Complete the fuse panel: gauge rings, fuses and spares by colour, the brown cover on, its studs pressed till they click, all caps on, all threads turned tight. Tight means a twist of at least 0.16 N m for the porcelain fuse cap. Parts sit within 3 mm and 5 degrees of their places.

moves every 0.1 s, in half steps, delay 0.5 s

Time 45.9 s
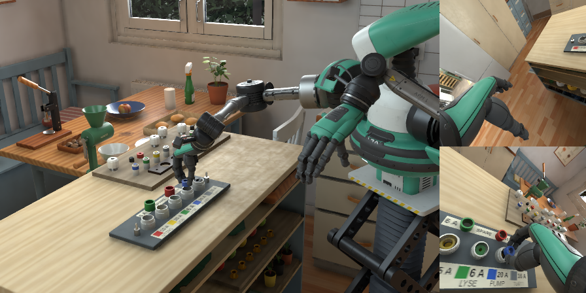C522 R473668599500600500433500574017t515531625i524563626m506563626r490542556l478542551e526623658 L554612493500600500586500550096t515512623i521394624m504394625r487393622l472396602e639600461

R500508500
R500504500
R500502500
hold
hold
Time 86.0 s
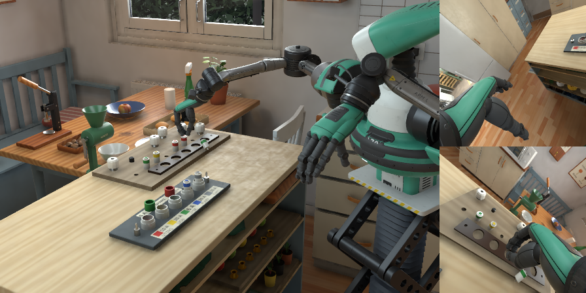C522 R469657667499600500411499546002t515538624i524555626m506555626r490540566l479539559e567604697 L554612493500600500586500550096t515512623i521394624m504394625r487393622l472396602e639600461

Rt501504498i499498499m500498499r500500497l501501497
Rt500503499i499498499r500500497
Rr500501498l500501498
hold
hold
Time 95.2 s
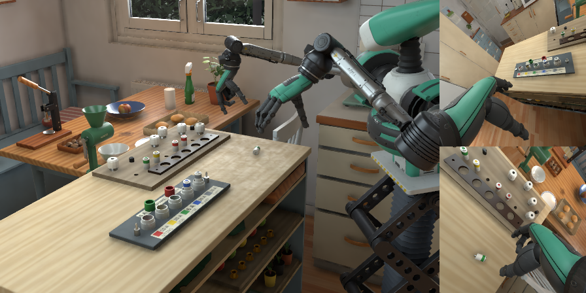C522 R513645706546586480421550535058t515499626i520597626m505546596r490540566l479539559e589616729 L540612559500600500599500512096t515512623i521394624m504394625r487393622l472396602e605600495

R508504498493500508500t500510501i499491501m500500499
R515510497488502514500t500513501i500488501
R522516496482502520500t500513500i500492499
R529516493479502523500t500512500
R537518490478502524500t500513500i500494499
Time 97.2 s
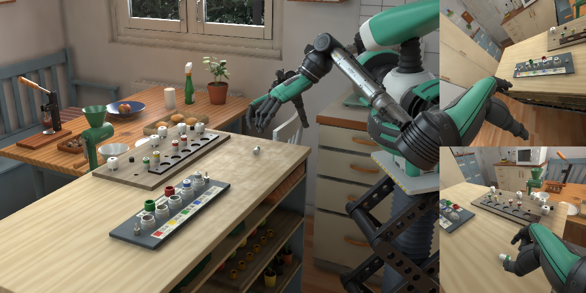C522 R534664697489576436403506525025t515519624i515574625m506544574r490540566l479539559e640599739 L540612559500600500599500512096t515512623i521394624m504394625r487393622l472396602e605600495

R500504500e502502501
hold
R500500500
hold
R499506497
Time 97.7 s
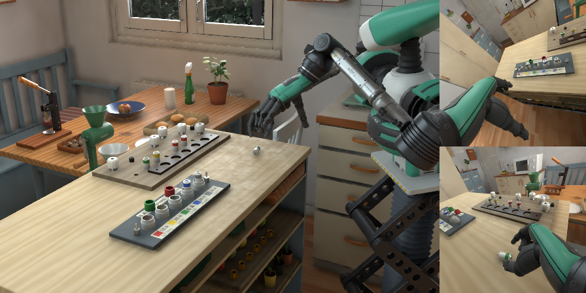C522 R534671697481571432404500526025t515519624i515575625m506544574r490540566l479539559e644607740 L540612559500600500599500512096t515512623i521394624m504394625r487393622l472396602e605600495

R498522492500498500500
R495534488e486522504
R494532490e485522503
R494528490e485514503
R496530486e485514503
R497530485e483516502
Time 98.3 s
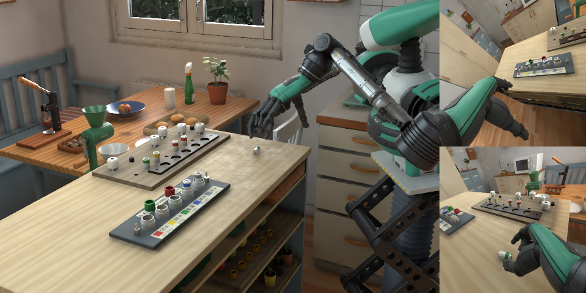C522 R534673697481571432404500526025t515519624i515575625m506544574r490540566l479539559e643607740 L540612559500600500599500512096t515512623i521394624m504394625r487393622l472396602e605600495

Re488506501
hold
R502500501
hold
hold
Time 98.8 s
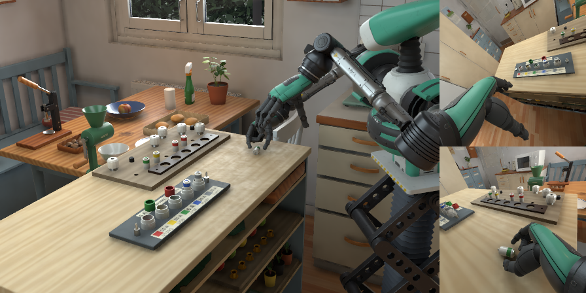C522 R533682693482571432403500525025t515519624i515575625m506544574r490540566l479539559e639612741 L540612559500600500599500512096t515512623i521394624m504394625r487393622l472396602e605600495

Rt500505500i500496500
Ri500495500
Rt500505500i500495500
Rt500504500i500495500
Rt500504500i500495500
Rt500504500i500495500
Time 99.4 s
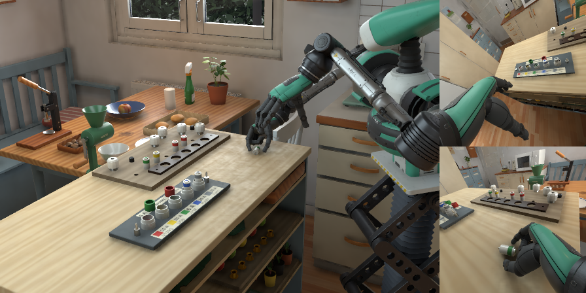C522 R533683693482571432403500526025t515519624i515574625m506544574r490540566l479539559e638613741 L540612559500600500599500512096t515512623i521394624m504394625r487393622l472396602e605600495

Rt500504500i500495500
Rt500504500i500495500
Rt500504500i500494500
Rt500502499i500497499
Rt500506498i501493497m500500498r500501498l500501499
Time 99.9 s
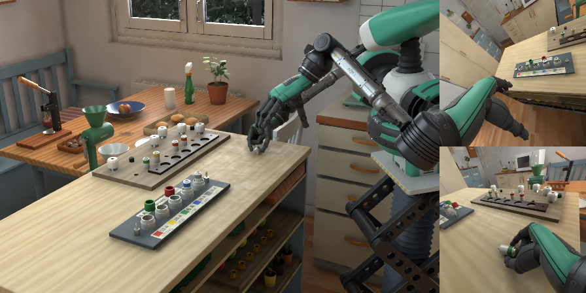C522 R533683693482571432403500526013t515527624i515567626m506544574r490540566l479539559e638613741 L540612559500600500599500512096t515512623i521394624m504394625r487393622l472396602e605600495

Rt501511497i502489496m500500497r500500497l501500497
Rt501512497m500500497l501501497
Rm500500497r500500497
Rm500500497r500500497l501500498
Ri501489497m500500497l500500498
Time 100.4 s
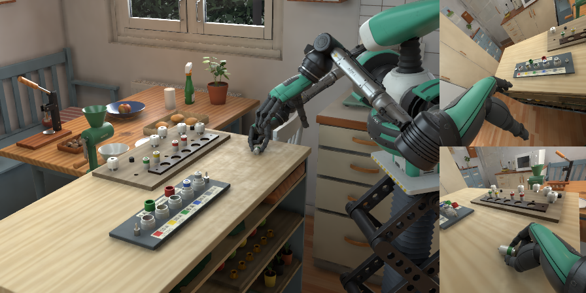C522 R533683693482571432403500526009t515529625i515563626m506544574r490540566l479539559e638613741 L540612559500600500599500512096t515512623i521394624m504394625r487393622l472396602e605600495

Rm500500497r500500497l500500498
R500496500
R500486500m500500497r499500497l500501498
R500472500
R500454500m500500497r500501498l500501498
R500434500500498500500
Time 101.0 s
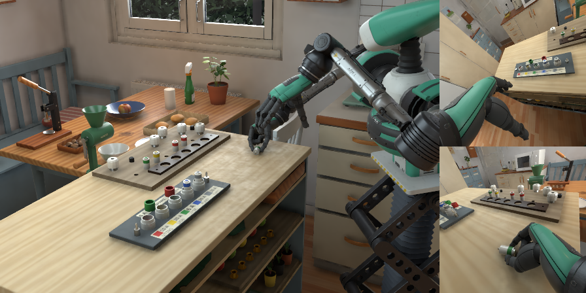C522 R533683693482571432403500526008t515530624i516562625m506544569r491540561l479540555e638613741 L540612559500600500599500512096t515512623i521394624m504394625r487393622l472396602e605600495

R498416499
R499410497m500501499r499501499l500501499
R501422498
R500440500
R498458499r500502499
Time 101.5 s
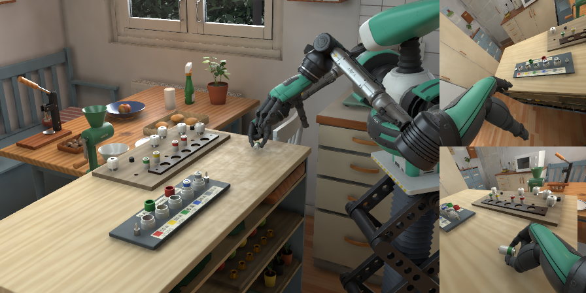C522 R532677693482571432403500526008t515530624i515562625m507544565r490540557l478541552e640610741 L540612559500600500599500512096t515512623i521394624m504394625r487393622l472396602e605600495

R498474499
R500488500
hold
hold
hold
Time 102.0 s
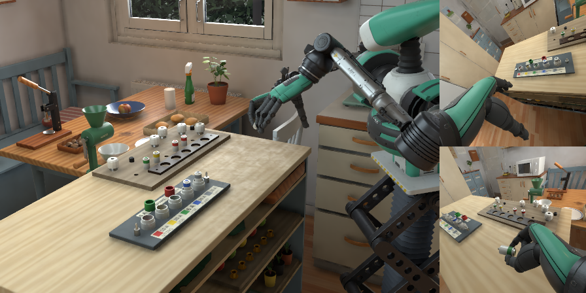C522 R533656693482571432403500525009t515530624i515562625m507545563r490541556l478542551e646607739 L540612559500600500599500512096t515512623i521394624m504394625r487393622l472396602e605600495

B501501502
B505505512
B511511527
B517516542
B521522555
B524526564
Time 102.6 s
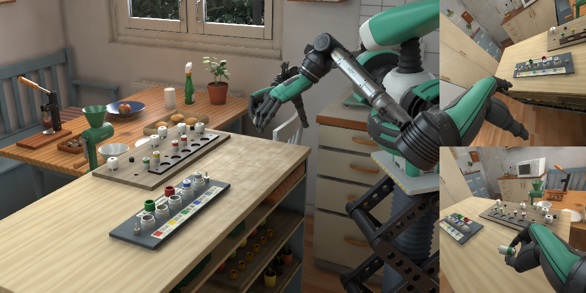C522 R533653693482571432403500525009t515530624i515562625m507545563r490543555l478542551e646607739 L540612559500600500599500512096t515512623i521394624m504394625r487393622l472396602e605600495

B526528568
B526527569
B525526565
B522523558
B518519547
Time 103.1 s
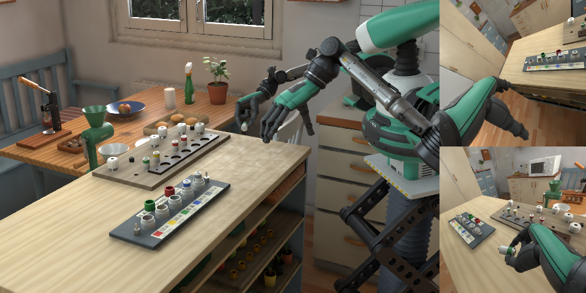C522 R518653671491571430401500513009t515530624i515562625m507545563r490543555l478542551e625607730 L541612539500600500597500524096t515512623i521394624m504394625r487393622l472396602e614600484

B513513533
B507506516
hold
hold
hold
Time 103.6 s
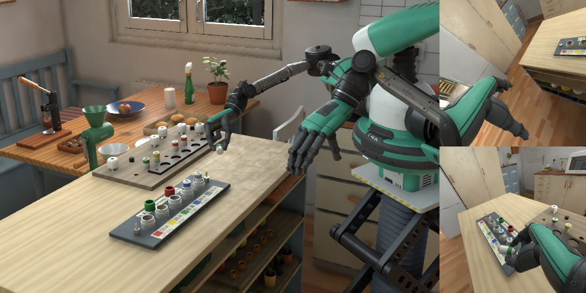C522 R496653617510571430401500486009t515530624i515562625m507545563r490543555l478542551e582607702 L553613496500600500588500548096t515512623i521394624m504394625r487393622l472396602e639600461

hold
hold
hold
hold
R498492501508500501500
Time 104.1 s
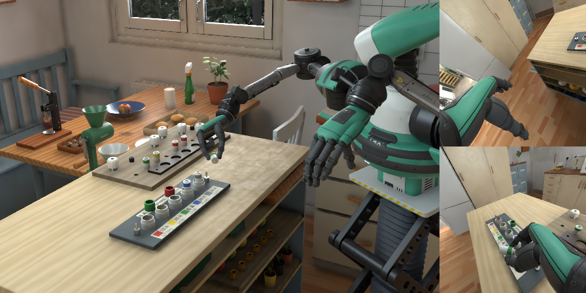C522 R494653609513571430402500482009t515530624i515562625m507545563r490543555l478542551e578607698 L556612490500600500585500552096t515512623i521394624m504394625r487393622l472396602e642600459

R496486495520500503500
R492484486530500503500
R487482480534502502500
R480482477535502504500
R476486475536502505500
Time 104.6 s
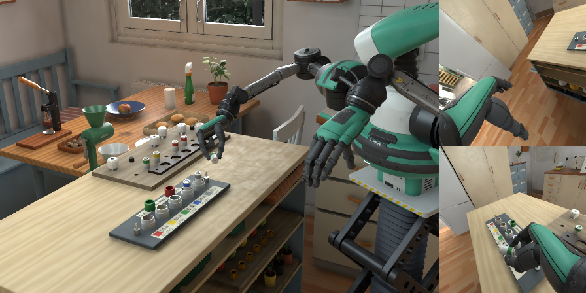C522 R494653609513571430402500482009t515530624i515562625m507545563r490543555l478542551e578607698 L556613490500600500585500552096t515512623i521394624m504394625r487393622l472396602e642600459

R474488475536502505500
R472490473536502505500
R474492472538502504500
R476494471538502504500
R474496472536500505500
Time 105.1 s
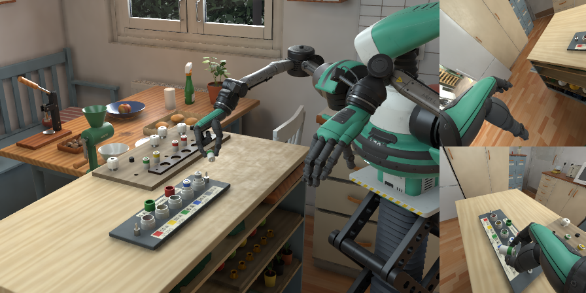C522 R491650606510587451401502484009t515530624i515562625m507545563r490543555l478542551e569604696 L556612490500600500585500552096t515512623i521394624m504394625r487393622l472396602e642600459

R474498472536500505500
R476500471538500507500
R476500471538500507500
R476502471539500506500e445510424
R474504472539500506500
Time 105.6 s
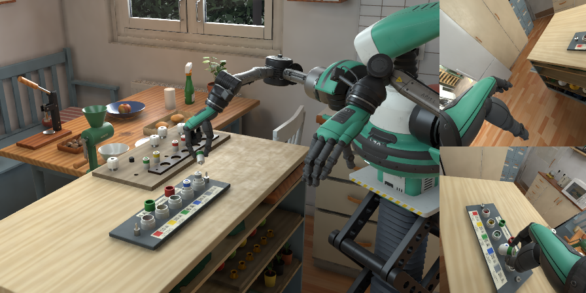C522 R483648600506598484401504487009t515530624i515562625m507545563r490543555l478542551e548611685 L556612490500600500585500552096t515512623i521394624m504394625r487393622l472396602e642600459

R475506474536500505500
R477510472536500505500
R477512472538500507500
R475514474538500507500e474484429
R476518475536498505500e479474436
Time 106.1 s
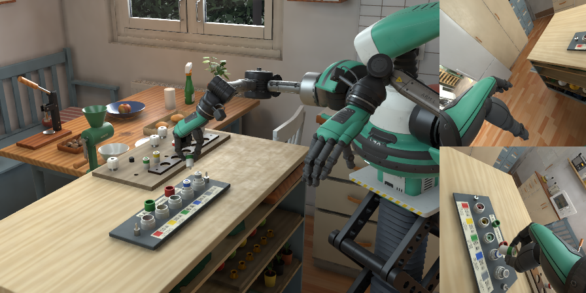C522 R476648594501598518401503489009t515530624i515562625m507545563r490543555l478542551e531617666 L556612490500600500585500552096t515512623i521394624m504394625r487393622l472396602e642600460

R479520478535498506500e486478441
R486526485529500506500e490486447
R494530492521500504500e495488464
R499534498e498490484
R500532500e499492496
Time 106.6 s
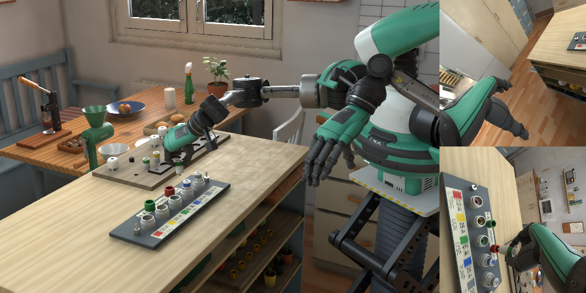C522 R469650588497586551400502491009t515530624i515562625m507545563r490543555l478542551e522616646 L556613490500600500585500552096t515512623i521394624m504394625r487393622l472396602e642600460

R500528500500500500500e499494496
R500522500e499496496
R502516499e500496497
R503508500e501492502
R501502502
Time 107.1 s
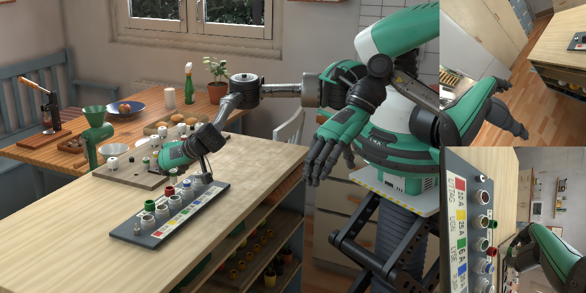C522 R465657585494572569400501491009t515530624i515562625m507545563r490543555l478542551e519612634 L556612490500600500585500552096t515512623i521394624m504394625r487393622l472396602e642600460

hold
hold
Rt500511497
R500500500
hold
